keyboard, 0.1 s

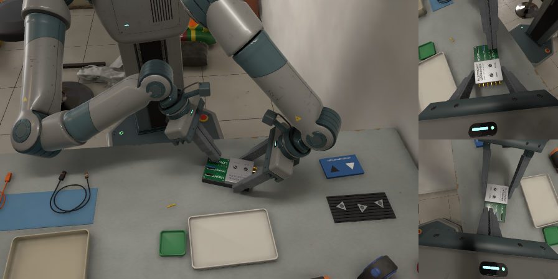R 9 733 550, 49 87 -12, -24 0 -97, 2. L 78 759 511, -55 82 14, 24 0 97, 75. Camera 781, -1 77 63, 100 1 0

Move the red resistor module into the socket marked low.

R> d1 f2 x2 L> x10
